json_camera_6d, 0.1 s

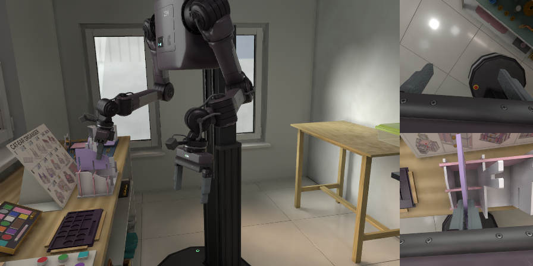R -419 97 1209, -23 96 18, -17 -22 96, 4. L -28 169 829, -10 99 11, -65 -15 75, 110. Base. Camera 1251, -3 -97 -22
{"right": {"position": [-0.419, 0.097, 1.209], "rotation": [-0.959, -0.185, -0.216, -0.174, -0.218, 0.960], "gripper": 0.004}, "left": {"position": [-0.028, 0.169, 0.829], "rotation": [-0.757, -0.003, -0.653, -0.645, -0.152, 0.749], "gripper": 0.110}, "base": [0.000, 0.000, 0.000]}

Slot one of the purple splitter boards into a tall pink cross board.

{"right": {"position": [-0.419, 0.101, 1.211], "rotation": [-0.959, -0.186, -0.216, -0.174, -0.218, 0.960], "gripper": 0.000}, "left": {"position": [-0.028, 0.169, 0.829], "rotation": [-0.757, -0.002, -0.653, -0.645, -0.152, 0.749], "gripper": 0.110}, "base": [0.000, 0.000, 0.000]}
